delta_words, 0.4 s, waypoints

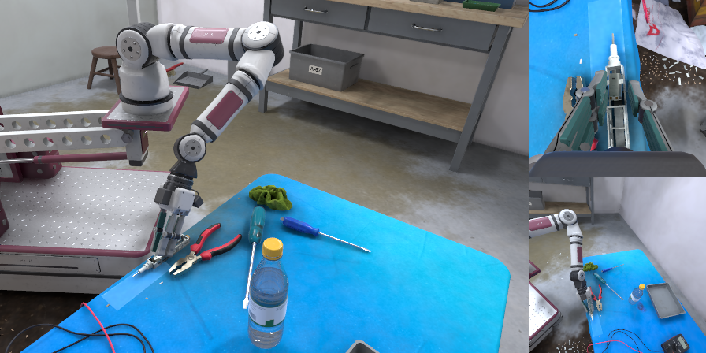R -213 649 718, -22 79 -58, -76 23 61, 27. Camera 680, 3 52 85, 100 -6 0

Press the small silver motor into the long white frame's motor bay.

R up 2 tipaway 0 close 4
